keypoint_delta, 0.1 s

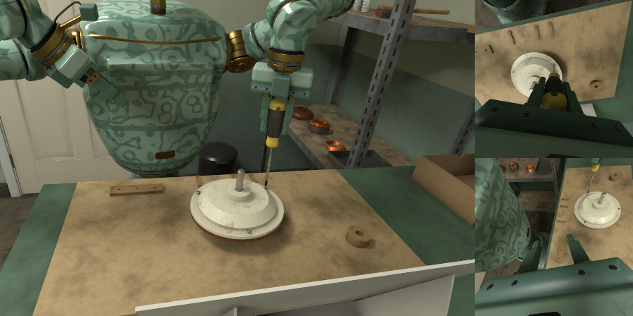R -220 218 611, 58 71 39, 56 0 -83, 50. L 100 254 607, 0 100 0, 99 0 -17, 33. Base. Camera 471, 4 48 87, 100 -9 0

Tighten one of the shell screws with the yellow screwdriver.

R500500500 L501499499487501523510501478 B500500500
